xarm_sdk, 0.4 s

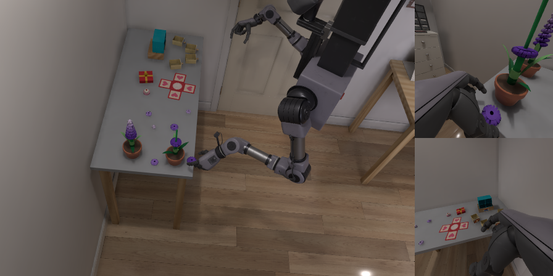R 551 -357 1003, -8 64 -77, 100 3 -8, 45, tips 15 5 124, 24 87 126, 5 44 74, -11 40 66, -27 37 59. L 359 357 806, 64 -9 -77, -7 -100 6, 48, tips 15 -3 124, 24 -89 126, 5 -44 74, -11 -40 66, -27 -38 59. Base. Camera -53 1222 2296, 23 -55 -80, -84 -53 11
right.set_servo_cartesian([551.0, -356.6, 1003.1, -173.9, -39.5, 87.8])
right.set_gripper_position(400)
right.move_thumb(15.2, 5.3, 124.3)
right.move_index(24.2, 87.3, 125.6)
right.move_middle(5.0, 43.7, 73.8)
right.move_ring(-11.3, 40.2, 65.9)
right.move_little(-27.0, 37.4, 59.2)
left.set_servo_cartesian([359.4, 357.0, 806.3, 175.8, -39.9, -1.2])
left.set_gripper_position(422)
left.move_thumb(15.2, -3.5, 124.3)
left.move_index(24.3, -88.6, 125.7)
left.move_middle(5.0, -43.7, 74.3)
left.move_ring(-11.3, -40.1, 66.0)
left.move_little(-27.1, -37.7, 59.2)
base.move(0.0, 0.0, 0.0)

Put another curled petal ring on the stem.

right.set_servo_cartesian([551.2, -356.6, 1003.1, -173.9, -39.5, 87.8])
right.set_gripper_position(397)
right.move_thumb(15.1, 4.8, 124.3)
right.move_index(24.1, 87.7, 125.8)
right.move_middle(5.0, 44.1, 73.0)
right.move_ring(-11.4, 40.3, 65.8)
right.move_little(-27.2, 37.5, 58.9)
left.set_servo_cartesian([371.4, 354.8, 773.6, 175.8, -39.9, -1.2])
left.set_gripper_position(323)
left.move_thumb(15.3, -10.1, 124.3)
left.move_index(23.9, -79.8, 125.7)
left.move_middle(5.0, -43.7, 75.0)
left.move_ring(-11.1, -40.4, 66.1)
left.move_little(-26.8, -37.4, 59.5)
base.move(-0.1, 0.0, 0.0)
